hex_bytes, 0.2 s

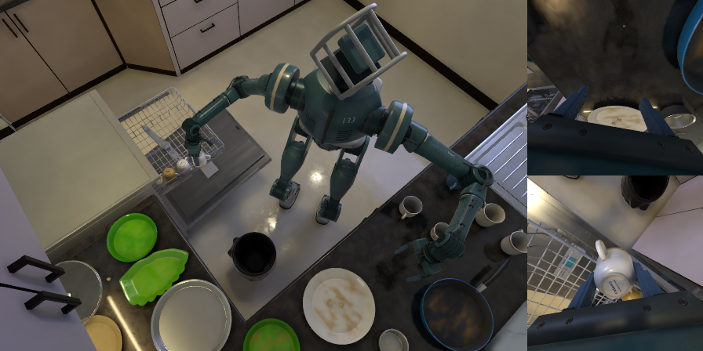R -316 1444 783, -1 98 -20, -1 -20 -98, 62. L 490 1214 232, -32 94 -9, 25 -1 -97, 88. Base. Camera 2158, 0 90 43, 100 0 0

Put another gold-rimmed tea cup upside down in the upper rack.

6F86548559807B797686880080080080080080032D800800800
